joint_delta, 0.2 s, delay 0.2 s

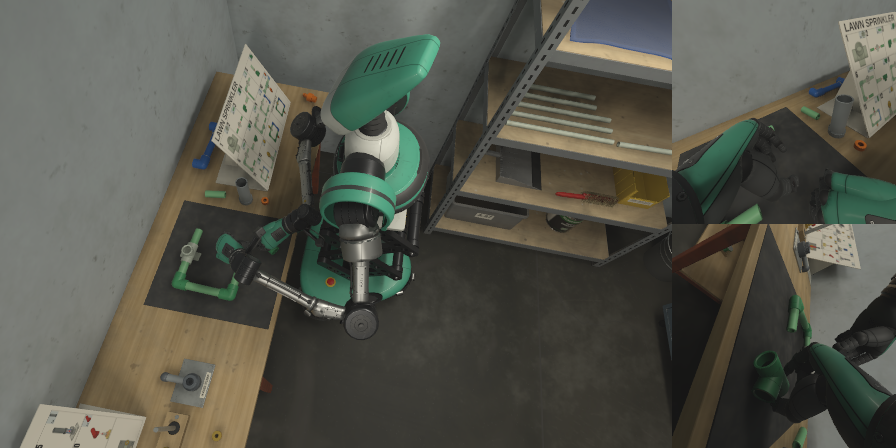R joints 53 -7 -97 99 -5 -89 31, 327 204 26, 54 -29 -79, 50 87 3, 16, tips 15 26 124, 16 69 125, 6 45 63, -10 43 56, -22 42 51. L joints -21 47 24 128 81 -61 4, 386 254 102, -6 -50 -86, -97 25 -8, 23, tips 15 -20 124, 15 -74 125, 7 -43 74, -10 -40 66, -21 -39 59. Torso joints 242. Base. Camera 76 706 1305, 2 -43 -90, -98 -17 7

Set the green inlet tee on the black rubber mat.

R500500500500500500500504t500497500i500503500m500500501r500500500l501499501 L500500500500500500500501t500500500i500500500m500500500r500500500l501500500 B500500500
